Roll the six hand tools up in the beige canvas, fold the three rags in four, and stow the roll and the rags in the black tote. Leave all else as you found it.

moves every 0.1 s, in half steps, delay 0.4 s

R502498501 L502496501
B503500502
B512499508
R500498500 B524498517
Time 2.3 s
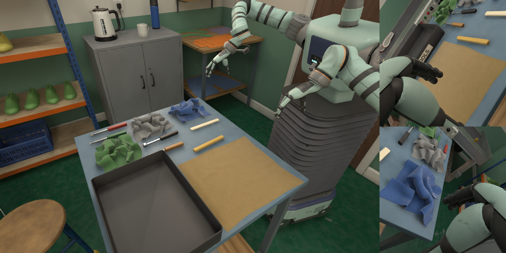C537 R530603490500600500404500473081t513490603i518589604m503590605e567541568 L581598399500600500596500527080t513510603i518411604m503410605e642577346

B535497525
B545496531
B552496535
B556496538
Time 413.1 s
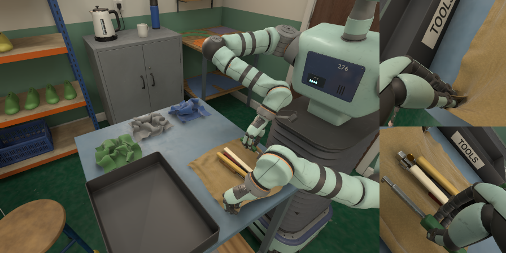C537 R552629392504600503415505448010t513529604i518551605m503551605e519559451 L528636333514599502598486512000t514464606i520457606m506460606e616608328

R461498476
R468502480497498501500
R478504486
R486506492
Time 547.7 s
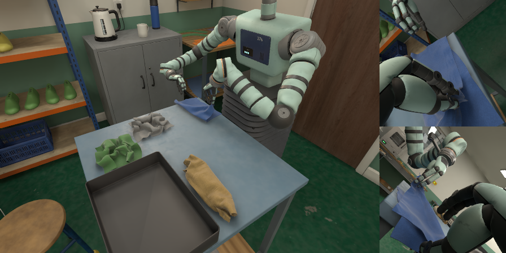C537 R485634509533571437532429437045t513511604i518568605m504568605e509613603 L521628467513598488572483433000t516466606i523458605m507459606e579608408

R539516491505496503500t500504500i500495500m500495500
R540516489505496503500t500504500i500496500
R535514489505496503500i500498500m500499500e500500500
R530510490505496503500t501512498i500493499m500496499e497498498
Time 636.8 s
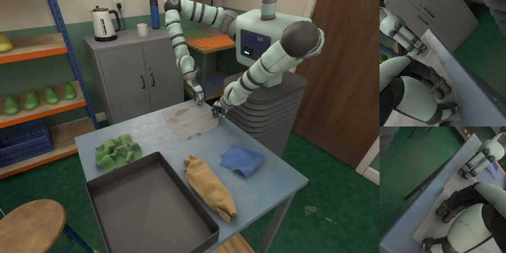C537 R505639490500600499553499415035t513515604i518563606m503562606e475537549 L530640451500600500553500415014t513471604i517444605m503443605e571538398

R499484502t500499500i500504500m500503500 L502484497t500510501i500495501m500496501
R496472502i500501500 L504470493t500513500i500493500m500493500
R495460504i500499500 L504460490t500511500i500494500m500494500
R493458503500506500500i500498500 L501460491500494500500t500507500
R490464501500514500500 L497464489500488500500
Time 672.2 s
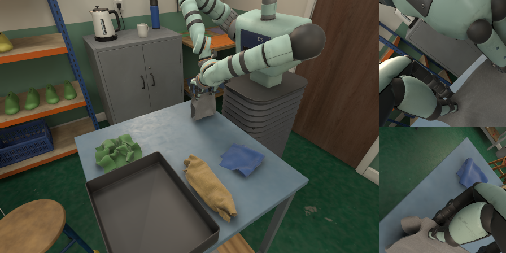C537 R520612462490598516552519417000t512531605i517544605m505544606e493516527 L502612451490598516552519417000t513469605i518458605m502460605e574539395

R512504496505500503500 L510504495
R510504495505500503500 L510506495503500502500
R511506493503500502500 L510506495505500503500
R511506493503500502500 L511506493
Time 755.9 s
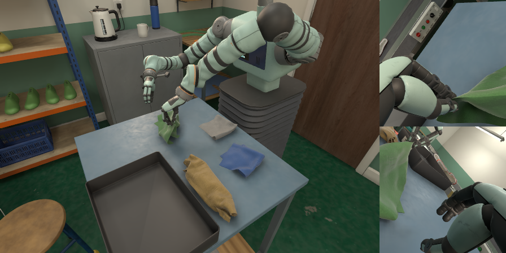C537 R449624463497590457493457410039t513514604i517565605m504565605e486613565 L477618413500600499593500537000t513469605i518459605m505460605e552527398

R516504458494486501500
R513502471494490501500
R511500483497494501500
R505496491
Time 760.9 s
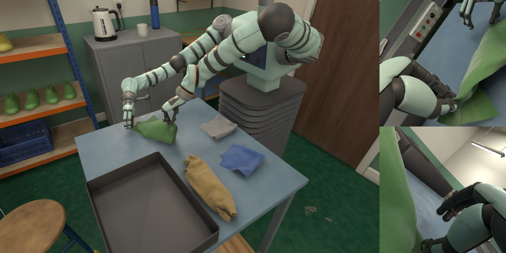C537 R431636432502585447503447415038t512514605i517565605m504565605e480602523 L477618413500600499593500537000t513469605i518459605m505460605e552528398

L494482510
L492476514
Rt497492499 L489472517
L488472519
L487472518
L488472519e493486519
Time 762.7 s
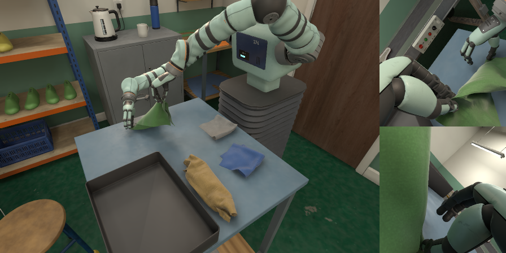C537 R430636432502585447503447415038t512514604i517565605m504565605e480602523 L467600428498600499593502536000t513469605i518459605m505460605e548518410

L487480520499502502500
L488484516
L493490512
hold
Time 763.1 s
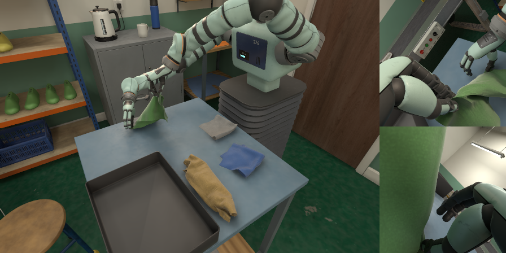C537 R430636432502585447503447415038t512514604i517565605m504565605e480602523 L464596432496600499594504535000t513469605i518459605m505460605e547518413

L500496500
hold
hold
hold
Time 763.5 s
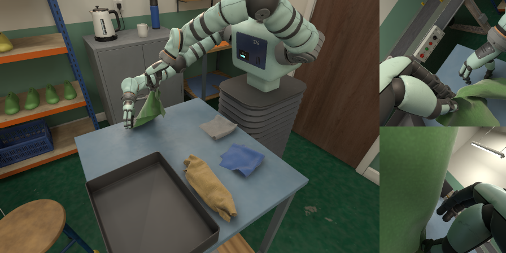C537 R430636432502585447503447415038t513514604i517565605m504565605e480602523 L461593435496600498594505534000t513469605i518459605m505460605e546517415

hold
L500498500
hold
Rt499491501
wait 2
R503504495
R505504489
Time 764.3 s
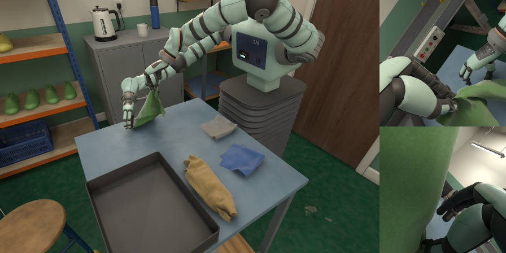C537 R430636432502585447503447415038t513514604i517565605m504565605e480602523 L461593435496600498594505534000t513469605i518459605m505460605e545517415

R505506484
R506506483
R506506483t499493499
R506506483t500494499
R505506484
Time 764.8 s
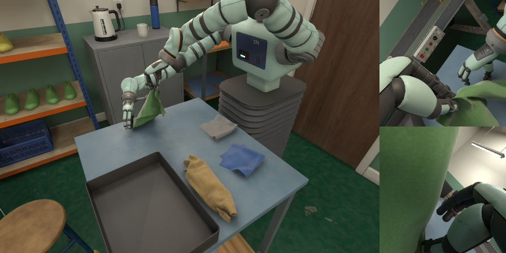C537 R430636431502585447503447415040t512513605i517565605m504565605e480601522 L461593436496600498594505534000t513469605i518459605m505460605e545517415

R506506487t500495500
R505504491
R507504497t501495501
hold
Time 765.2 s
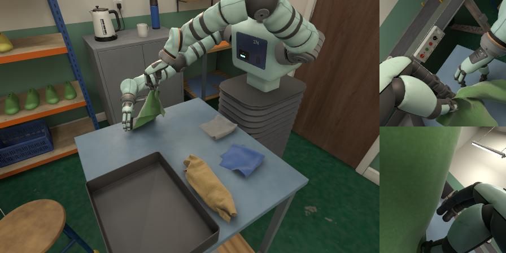C537 R431636427502585447503447415040t512512604i517565605m504565605e480599517 L460593436496600498594505534000t513469605i518459605m505460605e545518415

Rt501495501
hold
hold
Rt502495500 L505502496
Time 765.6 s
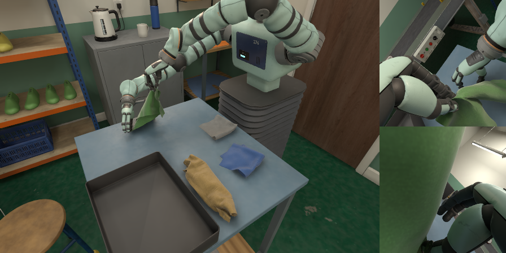C537 R431636426502585447503447415040t512513604i517565605m504565605e481597515 L461593436496600498594505534000t513469605i518459605m505460605e545517415

L509508489
L511512483500498500500
Rt502495501 L515514479
L518518478e505504489
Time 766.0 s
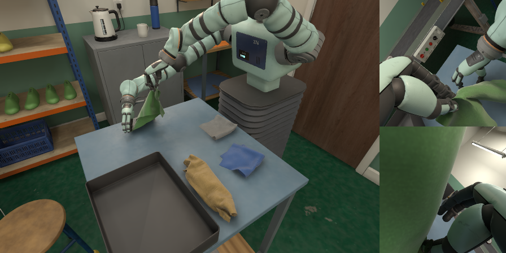C537 R431636426502585447503447415039t512514604i517565605m504565605e481597515 L461593436496600498594505534000t513469605i518459605m505460605e545517415

L516518477501498498500e504504490
L516518477
Rt502494501 L516518477500498500500
L516520477500498500500
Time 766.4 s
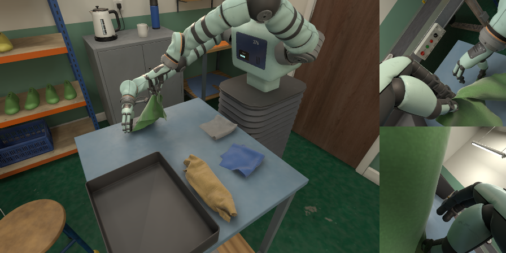C537 R431636425502585447503447415038t512514604i517565605m504565605e481597515 L463596432496600498594505535000t513469605i518459605m505460605e546518413

L516520477501498498500
L515522479
L514522481
Rt502493500 L514522481501498498500
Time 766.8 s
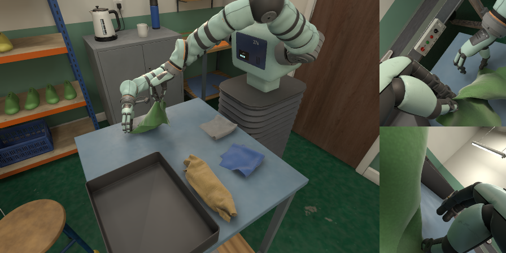C537 R431636425502585447503447415038t512515605i517565605m504565605e481597515 L466601427496600498593504536000t513469605i518459605m505460605e548518410

L514522481
L514524481
L516524482499500497500
L516524482
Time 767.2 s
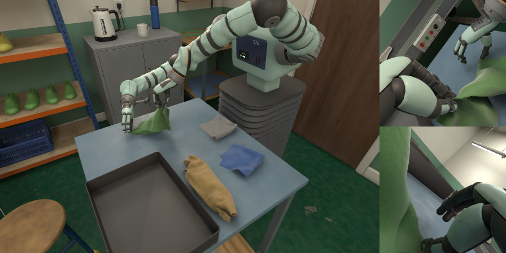C537 R431636425502585447503447415038t512515605i517565605m504565605e481597515 L469606422497600499593503537000t513469605i518459605m505460605e549521407

L513522482501500498500
L513524482
L513524482
L512520484501500498500
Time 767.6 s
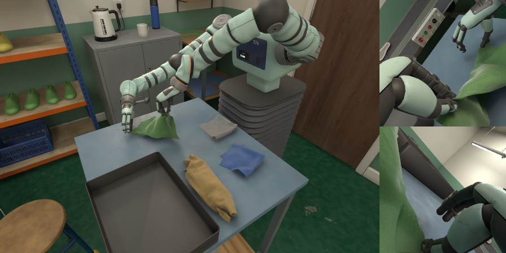C537 R431636425502585447503447415038t512514604i517565605m504565605e481597515 L472612418499600499593502537000t513469605i518459605m505460605e550523403

L510516487
L507510493
Rt503493501
hold
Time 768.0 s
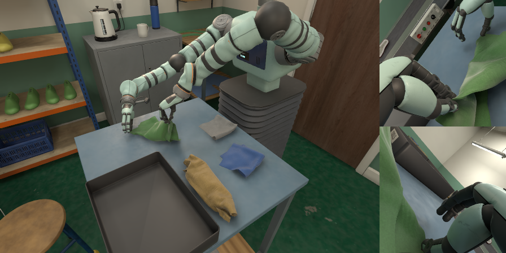C537 R431636425502585447503447415038t512514604i517565605m504565605e481597515 L475617414499600500593501537000t513469605i518459605m505460605e551527400

hold
R505494503t501500500i500497500m500497500
R506486501t501503500i500498500m500499500
R504478500500500500500t500514497i500492499m500496499
R505476503502496504500t499502500i500499500m500499500
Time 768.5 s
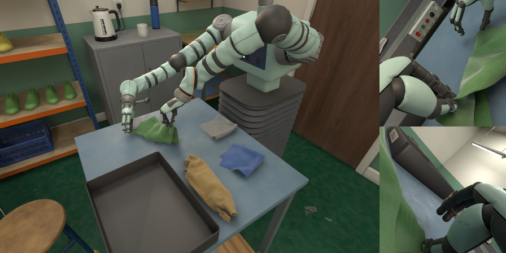C537 R431636425502585447503447415038t513514605i517565605m504565605e481597515 L476620413500600500593500537000t513469605i518459605m505460605e551529398

R509482505505492510500t500510498i500493499m500495499
R510490504509488512500t499495501i500502501m500500501
R511494502513486517500
R511496502513484520500
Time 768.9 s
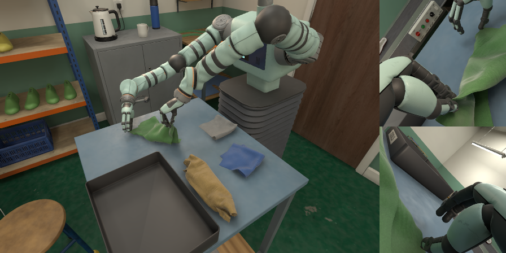C537 R431634425502585448504448415027t513521604i517560605m504562605e480598517 L476620413500600500593500537000t513469605i518459605m505460605e551528398

R512496503516482519500m500501500
R512496503516480519500
R512494503515480521500
R512496503515482521500
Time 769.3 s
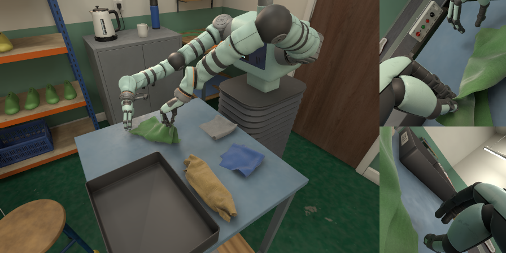C537 R432632426497588453515454412029t513520604i517560605m504561605e479596517 L476619413500600500593500537000t513469605i518459605m505460605e551528398

R512494503515482521500
R512496503515482521500
R512496503515482521500
R514496504516482519500
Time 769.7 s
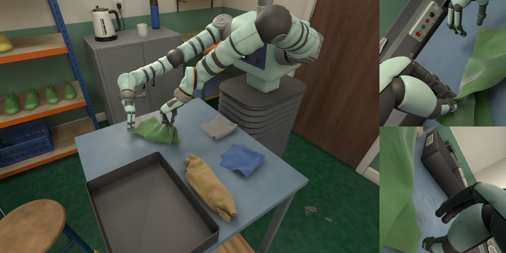C537 R433633426489592463534468412032t512517605i517561605m504562605e478591515 L476620413500600500593500537000t513469605i518459605m505460605e551528398

R512496503514482518500
R511496505513484517500
R510498504510488514500
R508500503508492510500
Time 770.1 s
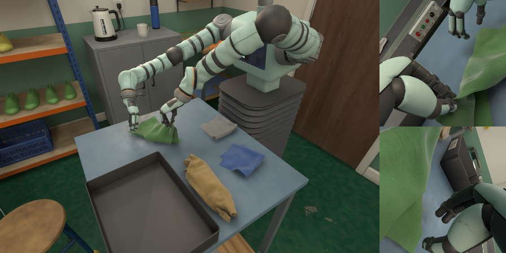C537 R435633426479593471550485415032t512517605i517561605m504562605e477588513 L476620413500600500593500537000t513469605i518459605m505460605e551528398

R508504503505494508500
R507506504
R505506503502498501500
R503506502
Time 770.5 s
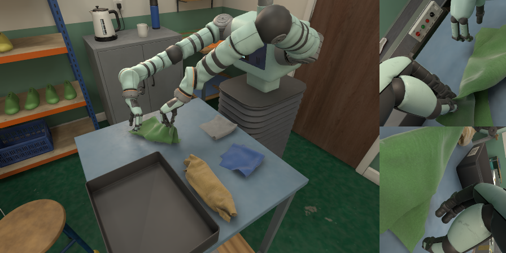C537 R436633427470593478561501421032t512517605i517561605m504562605e477585512 L476620413500600500593500537000t513469605i518459605m505460605e551528398

R505508503
R505510503
R504512505
R504510505
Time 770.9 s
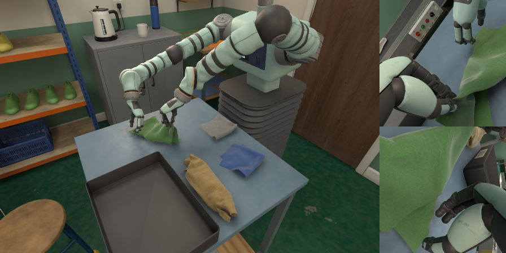C537 R437635427467592479563505423032t512517605i517561605m504562605e477585510 L476620413500600500593500537000t513469605i518459605m505460605e551528398

R503510502
R503508502
R502508504
R502508504i501502500
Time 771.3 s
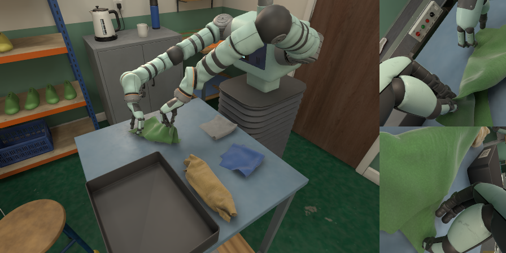C537 R437638427467592479563505423032t512517605i517561605m504562605e478586510 L476620413500600500593500537000t513469605i518459605m505460605e551528398

hold
Ri502503501
Ri502504501
hold
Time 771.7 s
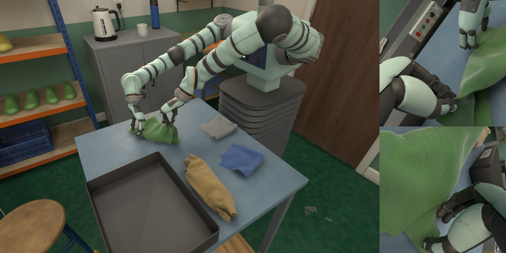C537 R437639427467592479563504423032t512517605i517560605m504562605e479587509 L476619413500600500593500537000t513469605i518459605m505460605e551529398

Ri503504502
Ri503505502
R501506506500498500500
R501508506499498497500
R502508504498498496500i503505501
R504508505498498496500i503505501
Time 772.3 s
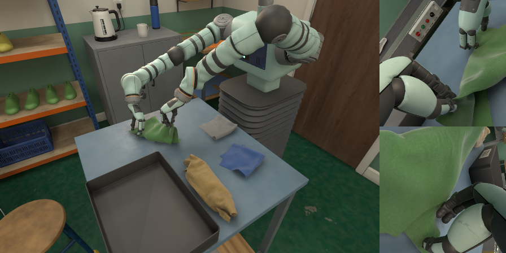C537 R437639427467592478563504423032t512517605i517560605m504562605e478587509 L476620413500600500593500537000t513469605i518459605m505460605e551529398

R503508507499498497500i503506501
R504508505499498497500
R504506505499498497500
R504506505499498497500
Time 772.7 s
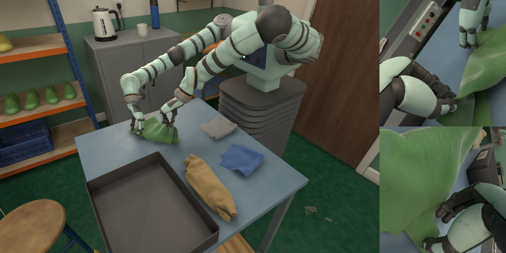C537 R437639427470592475565500424032t512517605i518560605m504562605e479587509 L476620413500600500593500537000t513469605i518459605m505460605e551529398

R504506505498498496500i502505500
R507506504499498497500i502505500
R507506504
Rt501500500
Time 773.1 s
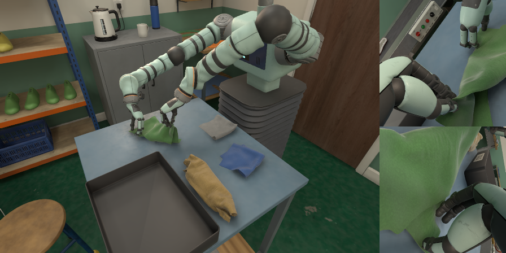C537 R437639427473592473565497424033t512517605i518562606m504562605e479586508 L476620413500600500593500537000t513469605i518459605m505460605e551529398

Ri501504501
Ri501503501
Rt502501500
Rt501504500i500498500m500496500
Rt501505500i500495500m500495500
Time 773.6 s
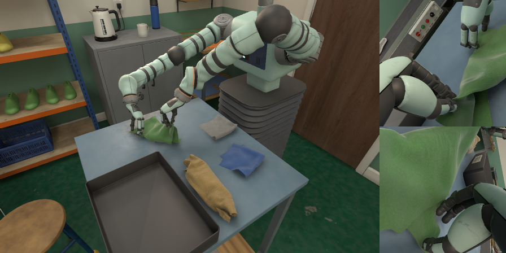C537 R437639427475593471566495425033t512517604i518563605m504562605e479585507 L476619413500600500593500537000t513469605i518459605m505460605e551529398

Rt501505500m500495500
R501504506t501505500i500495500m500495500
Rt501504500i500494500m500495500
Rt500504500i500499500m500495500
Rt500504500m500494500
Rt500504500m500494500
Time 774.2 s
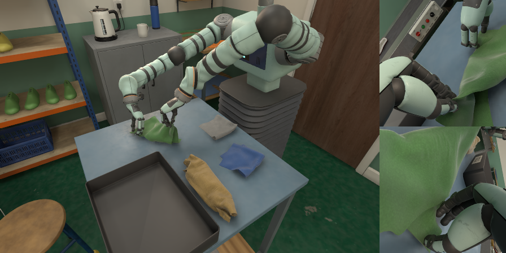C537 R437639427475593472566495425025t512521604i518561606m504557605e480585507 L476619413500600500593500537000t513469605i518459605m505460605e551529398

Rt500504500m500494500
Rt501505500m500494500
Rt501505500m500494500
Rt500505500m500494499
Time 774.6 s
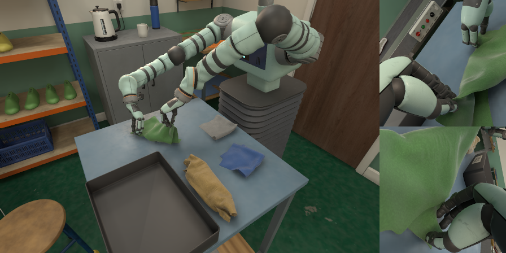C537 R437639427475593472566495425017t512526605i517560605m504550606e480585507 L476619413500600500593500537000t513469605i518459605m505460605e551529398

Rt500505500m500494499
Rt500506500
Rt500507500
Rt501507499i500498500
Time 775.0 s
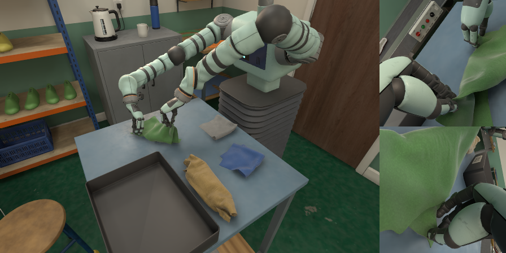C537 R437639427475593472566495425009t512530605i517560605m504543606e480585507 L476619413500600500593500537000t513469605i518459605m505460605e551529398

Rt502517494i500490498m501491496
Rt504529487i500481495m501487493
Rt505535482i500478493m501485491
R504504505i500485494
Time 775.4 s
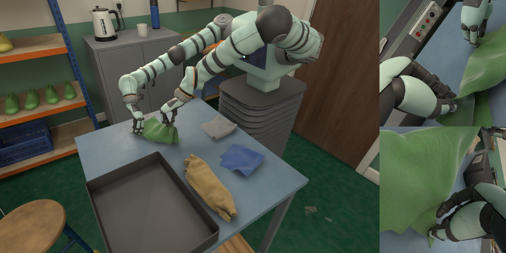C537 R437639427475593472566495425007t512532606i517560606m503542607e480585507 L476619413500600500593500537000t513469605i518459605m505460605e551529398

hold
R503504507i499488495
hold
R503504507
